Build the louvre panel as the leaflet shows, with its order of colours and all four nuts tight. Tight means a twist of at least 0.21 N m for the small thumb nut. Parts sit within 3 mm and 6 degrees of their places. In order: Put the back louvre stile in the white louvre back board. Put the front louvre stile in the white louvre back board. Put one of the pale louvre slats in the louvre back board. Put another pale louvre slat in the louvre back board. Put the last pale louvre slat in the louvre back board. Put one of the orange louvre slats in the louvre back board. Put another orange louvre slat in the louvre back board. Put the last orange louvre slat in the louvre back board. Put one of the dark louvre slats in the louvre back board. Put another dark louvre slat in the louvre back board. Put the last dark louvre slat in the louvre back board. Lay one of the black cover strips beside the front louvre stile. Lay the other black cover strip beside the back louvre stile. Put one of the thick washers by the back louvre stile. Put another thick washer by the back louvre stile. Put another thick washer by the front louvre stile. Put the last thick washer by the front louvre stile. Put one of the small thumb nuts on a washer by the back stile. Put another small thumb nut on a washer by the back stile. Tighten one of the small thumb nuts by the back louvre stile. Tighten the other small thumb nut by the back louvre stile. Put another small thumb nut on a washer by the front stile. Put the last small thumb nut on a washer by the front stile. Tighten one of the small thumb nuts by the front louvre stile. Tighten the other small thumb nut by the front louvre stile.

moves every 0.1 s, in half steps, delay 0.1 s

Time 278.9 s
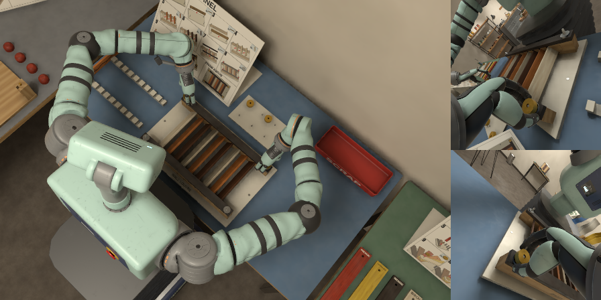C571 R552849354499600500424500435028t512518605i520559605m505559605e566790300 L485849416499600501456499590029t512482604i520440605m504441605e409790427

R500494498500392498500 L498496498500392498500m501499500
R499496496500400498500t501500500 L500496498502400498500
R501498496500406500500 L499496496502408498500
R502498498500410500500 L499496496500412498500
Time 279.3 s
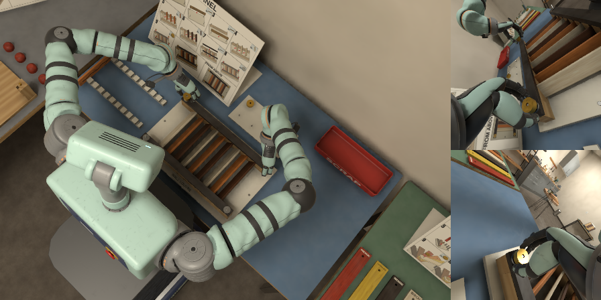C571 R552849354500600500493500400029t512518605i520560605m505560605e561778312 L484849416499600501405498531029t512482604i520440605m505440605e395784426

R502498498502414498500m500501500 L501496494500414498500e491512498
R500498498502412500500 L501496496500412498500
R500496498500404500500 L500494498502404498500
R502496498500398498500i500501501e505472485 L502494500502394500500
